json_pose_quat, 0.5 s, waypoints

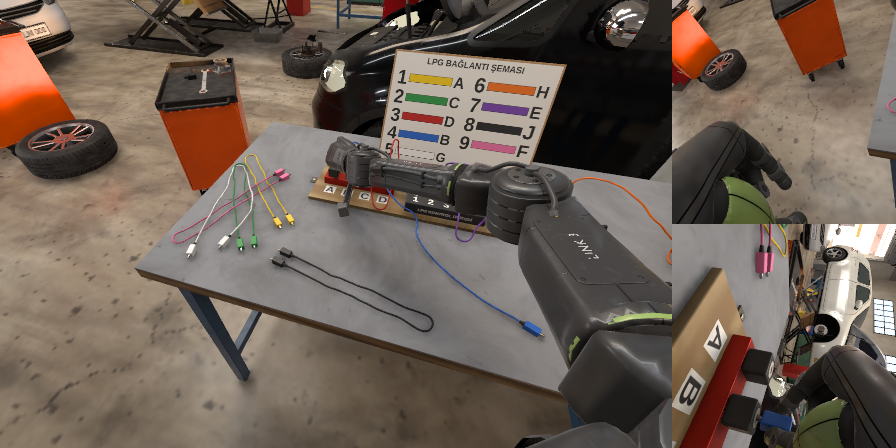R 755 -256 906, 57 -60 -56, 75 66 6, 1, tips 15 36 124, 16 58 125, 7 45 63, -10 43 56, -22 42 51. L 491 399 1035, 3 -16 -99, -98 -18 0, 12, tips 15 -28 124, 15 -65 125, 6 -44 74, -10 -40 66, -21 -39 60. Base. Head -16 45. Camera 100 -20 1376, 67 -20 -71, -28 -96 0
{"right": {"position": [0.755, -0.256, 0.906], "rotation": [0.437, 0.374, 0.801, -0.168], "gripper": 0.001, "thumb": [0.015, 0.036, 0.124], "index": [0.016, 0.058, 0.125], "middle": [0.007, 0.045, 0.063], "ring": [-0.010, 0.043, 0.056], "little": [-0.022, 0.042, 0.051]}, "left": {"position": [0.491, 0.399, 1.035], "rotation": [0.054, 0.765, -0.638, 0.063], "gripper": 0.012, "thumb": [0.015, -0.028, 0.124], "index": [0.015, -0.065, 0.125], "middle": [0.006, -0.044, 0.074], "ring": [-0.010, -0.040, 0.066], "little": [-0.021, -0.039, 0.060]}, "base": [0.000, 0.000, 0.000], "head": [-0.284, 0.790]}

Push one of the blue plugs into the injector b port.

{"right": {"position": [0.754, -0.258, 0.897], "rotation": [0.435, 0.373, 0.802, -0.170], "gripper": 0.000, "thumb": [0.020, 0.065, 0.111], "index": [0.022, 0.028, 0.110]}, "left": {"rotation": [0.053, 0.765, -0.638, 0.063], "middle": [0.006, -0.044, 0.075], "ring": [-0.010, -0.040, 0.065]}}
